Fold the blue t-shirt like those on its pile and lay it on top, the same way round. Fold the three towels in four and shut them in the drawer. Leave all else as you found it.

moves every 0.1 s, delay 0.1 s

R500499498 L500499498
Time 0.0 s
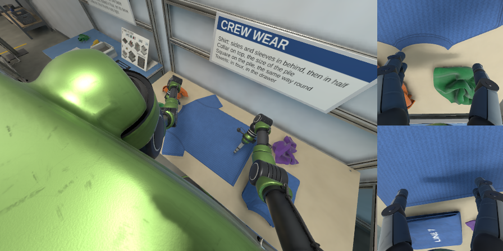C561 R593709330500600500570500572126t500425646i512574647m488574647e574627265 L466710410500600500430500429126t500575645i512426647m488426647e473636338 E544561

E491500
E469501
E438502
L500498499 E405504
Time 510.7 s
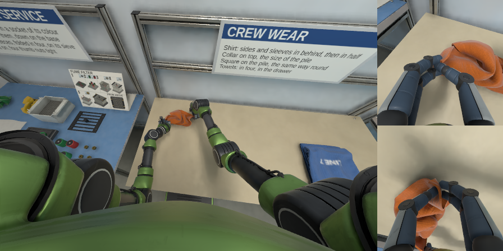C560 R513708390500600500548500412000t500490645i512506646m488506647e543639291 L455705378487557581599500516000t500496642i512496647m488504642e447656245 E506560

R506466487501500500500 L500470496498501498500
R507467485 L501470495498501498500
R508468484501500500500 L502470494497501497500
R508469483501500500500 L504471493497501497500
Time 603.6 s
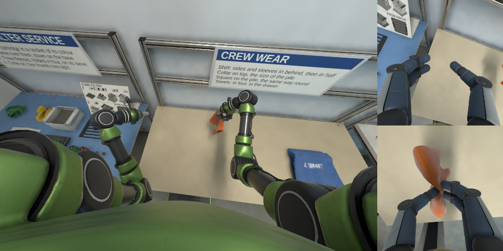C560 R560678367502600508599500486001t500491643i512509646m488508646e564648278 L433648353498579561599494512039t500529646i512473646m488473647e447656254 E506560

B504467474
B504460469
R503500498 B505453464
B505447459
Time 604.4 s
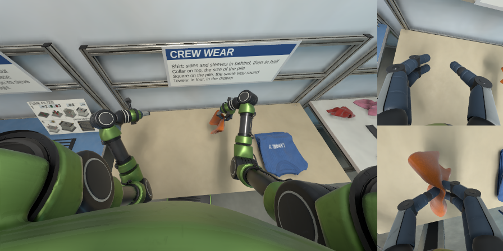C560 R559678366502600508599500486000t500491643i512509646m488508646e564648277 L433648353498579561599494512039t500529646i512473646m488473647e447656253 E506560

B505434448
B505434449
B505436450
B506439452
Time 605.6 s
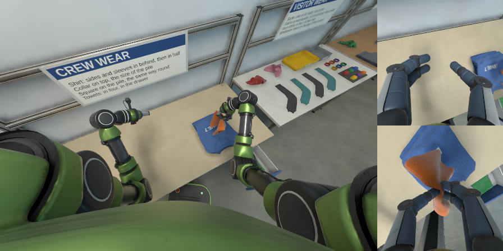C560 R558678366501600508599500486000t500491643i512509646m488508646e563648277 L432647353497579561599494512039t500529646i512473646m488473647e446656254 E506560

hold
hold
hold
hold
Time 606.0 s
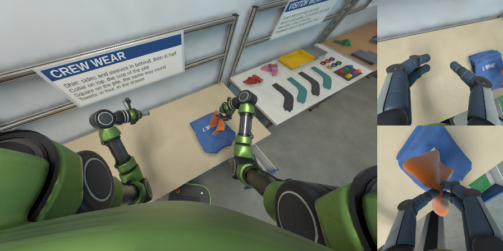C560 R559678366501600508599500486000t500491643i512509646m488508646e563648278 L432647353498579561599494512039t500529646i512473646m488473647e446656254 E506560

hold
hold
E492501
E468503
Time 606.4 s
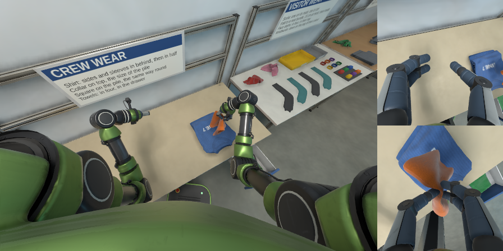C560 R559678366501600508599500486000t500491643i512509646m488508646e563648278 L433647353498579561599494512039t500529646i512473646m488473647e446656254 E506560

E436506
E409508
E399509
E410508
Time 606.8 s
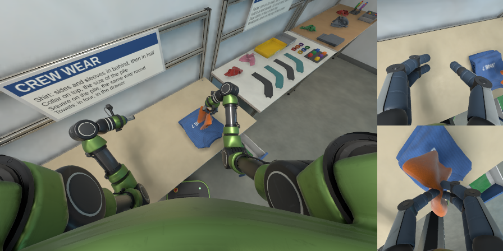C561 R529678376500600508600500508000t500491643i512509646m488508646e552647291 L409647336484579559594494533039t500529646i512473646m488473647e443655242 E493561

E439505
hold
hold
hold
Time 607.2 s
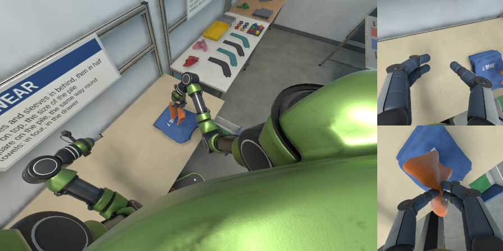C563 R483677378497600508592500538000t500491643i512509646m488508646e532647304 L382647302467579551579494561039t500529646i512473646m488473647e443655224 E475563

hold
hold
hold
hold
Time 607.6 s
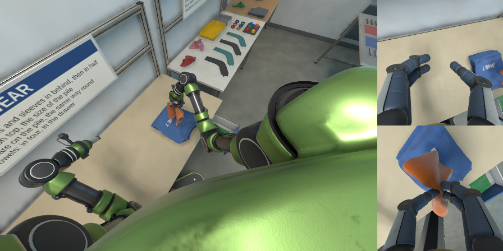C563 R482677378497600508592500540000t500491643i512509646m488508646e531647304 L381647301466579551579494562039t500529646i512473646m488473647e444655223 E474563

hold
hold
hold
hold
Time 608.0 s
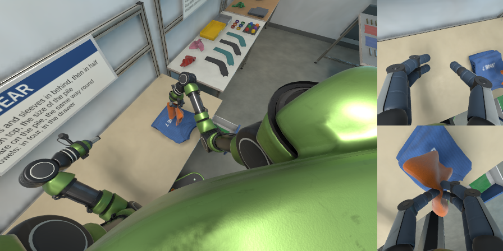C563 R482677378497600508592500540000t500491643i512509646m488508646e531647304 L381647301466579551579494562039t500529646i512473646m488473647e444655223 E474563

R504499500500502500500
R509499502500503500500
R517499504499506500500
R523498506499508500500
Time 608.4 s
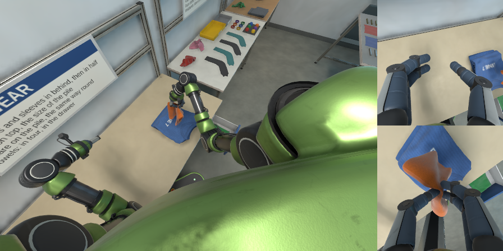C563 R483677379497600508592500538000t500491643i512509646m488508646e532647304 L381647301466579551579494562039t500529646i512473646m488473647e444655223 E474563

R531498508499511501500
R538498509499513501500
R544498510499515500500
R547498509499517500500
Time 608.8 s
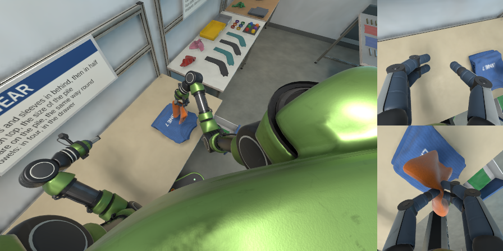C563 R491677381497600507596501528000t500491643i512509646m488508646e535648304 L381647301466579551579494562039t500529646i512473646m488473647e444655223 E474563

R548499507498517500500
R548499505498517500500
R549499504498517500500
R550499503499517500500
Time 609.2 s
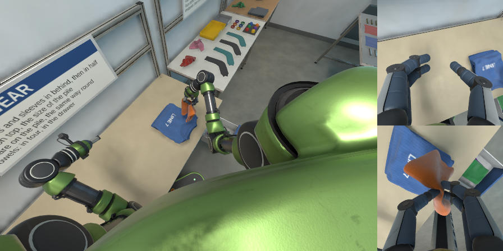C563 R507677384498600505600501510000t500491643i512509646m488508646e540649302 L381647301466579551579494562039t500529646i512473646m488473647e443655223 E474563

R551499501499517500500
R552499500499517499500
R552499499498517499500
R553499498498517500500
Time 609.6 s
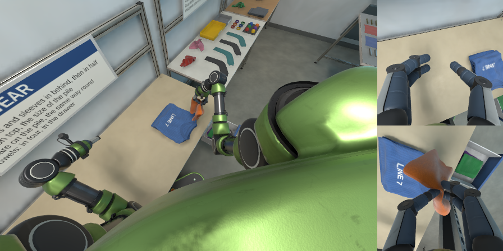C563 R523677385499600504600502491000t500491643i512509646m488508646e544650300 L381647301466579551579494562039t500529646i512473646m488473647e443655223 E474563

R553500496498517500500
R552500494498517500500
R551500493499517500500
R549500492499516499500
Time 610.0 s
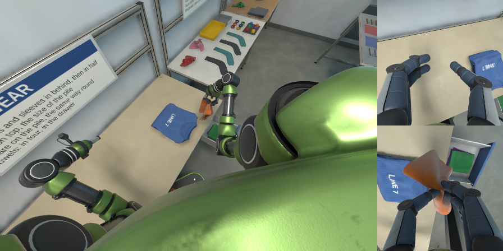C563 R541677384499600502596501472000t500491643i512509646m488508646e549650298 L381647301466579551579494562039t500529646i512473646m488473647e443655223 E474563

R543500492499514499500
R536500492499512499500
R527500493499509500500
R519500495499506500500
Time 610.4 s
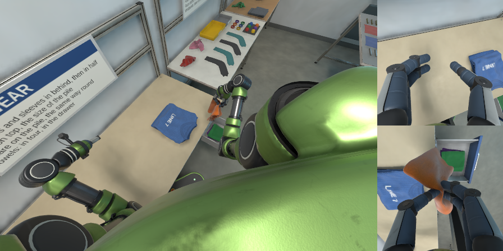C563 R555677382500600500590500456000t500491643i512509646m488508646e552651296 L381647301466579551579494562039t500529646i512473646m488473647e443655223 E474563

hold
R505499498500502500500
R502499498
hold
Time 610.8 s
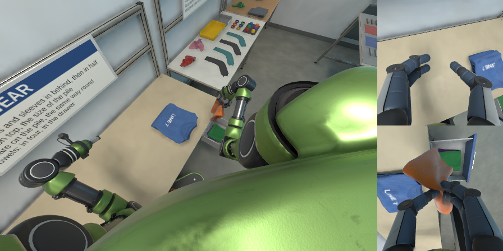C563 R560677381499600500588500452000t500491643i512509646m488508646e553651295 L381647301466579551579494562039t500529646i512473646m488473647e443655223 E474563

hold
hold
hold
hold
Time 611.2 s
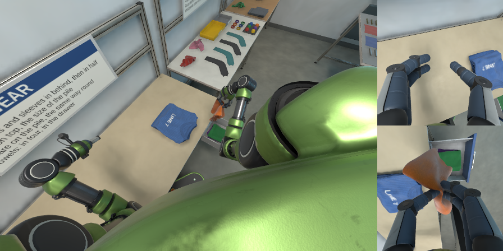C563 R560677381499600500587500451000t500491643i512509646m488508646e553651295 L381647301466579551579494562039t500529646i512473646m488473647e443655223 E474563

R498499498
hold
hold
hold
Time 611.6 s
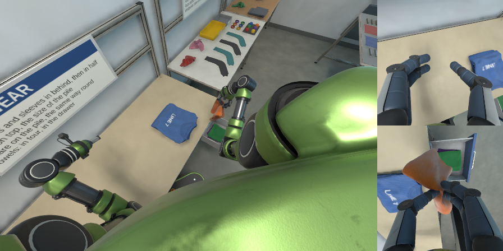C563 R560677381499600500587500451000t500491643i512509646m488508646e553651295 L381647301466579551579494562039t500529646i512473646m488473647e443655223 E474563

hold
hold
hold
hold
hold
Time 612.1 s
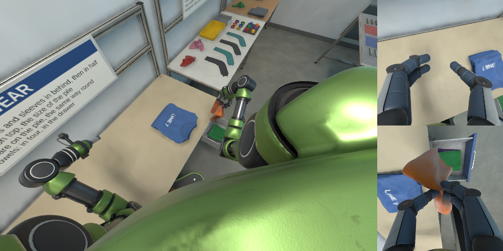C563 R560677381499600500587500451000t500491643i512509646m488508646e553651295 L381647301466579551579494562039t500529646i512473646m488473647e443655223 E474563

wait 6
R501501498501500501500
R502504498501500502500
R503507497502501504500
R505511496503501506500
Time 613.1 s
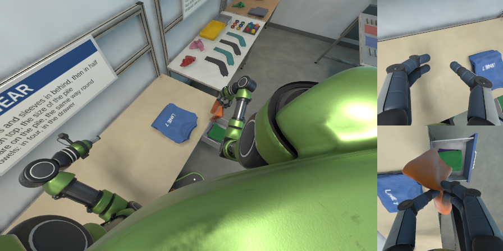C563 R560678381498600501587502452000t500491643i512509646m488508646e553651294 L381647301466579551579494562039t500529646i512473646m488473647e443655223 E474563

R507515494505501508500
R508519493506500510500
R509521493507500511500
R510523493507500512500
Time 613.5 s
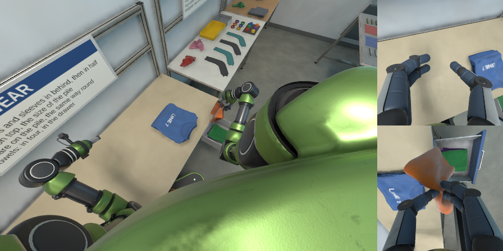C563 R562683379489599506587512452000t500491643i512509646m488508646e553652291 L381647301466579551579494562039t500529646i512473646m488473647e443655223 E474563

R510524493507501512500
R510524492507501512500
R510523492507501512500
R510522493507500512500
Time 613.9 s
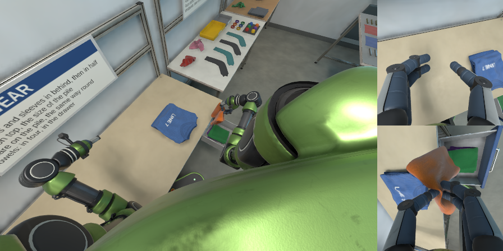C563 R565691378475596513584528453001t500491643i512509646m488508646e554653286 L381647301466579551579494562039t500529646i512473646m488473647e443655223 E474563

R508520494506500511500
R507517495505500509500
R505512495504500506500
R504508496503500504500
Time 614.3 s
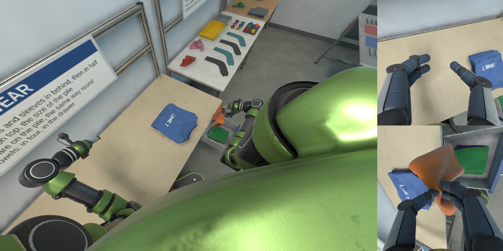C563 R567697376465592519580540455001t500491643i512509646m488508646e555653285 L381647301466579551579494562039t500529646i512473646m488473647e443655223 E474563

R502504497
R501502498
R500500499500500501500
hold
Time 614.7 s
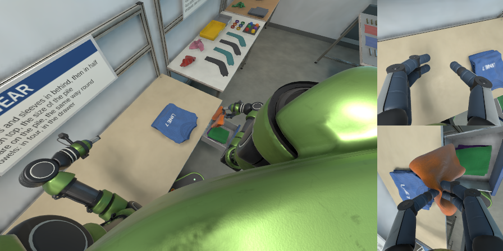C563 R568700376462590521579544456001t500491643i512509646m488508646e555653284 L381647301466579551579494562039t500529646i512473646m488473647e443655223 E474563

hold
hold
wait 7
R500503499e500504500 L500503499e500504500
R500510499e500511500 L500510499e500510500
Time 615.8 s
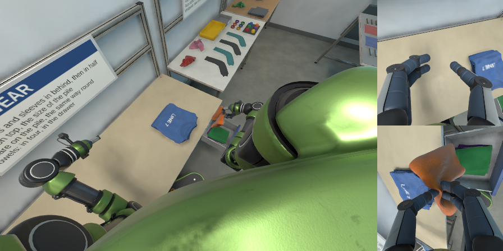C563 R568700376461590521578544456001t500491643i512509646m488508646e556653285 L381647301466579551579494562039t500529646i512473646m488473647e443655223 E474563

R500518499e500519500 L500519498e500519500
R500526499e500525500 L500526498e501525499
R500532499e500527500 L500533499e503528498
R500532498e500528500 L500532499e502528498
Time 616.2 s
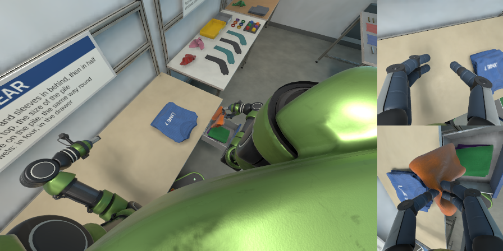C563 R568700376461590521579544456001t500491643i512509646m488508646e556652285 L381647301466579551579494562039t500529646i512473646m488473647e443654223 E474563

R500529498e500528500 L500529499e501528499
R500527499e500528500 L500528498e500528500
R500526499e500528500 L500527498e499528500
R500526499e500528500 L500527498e500528500
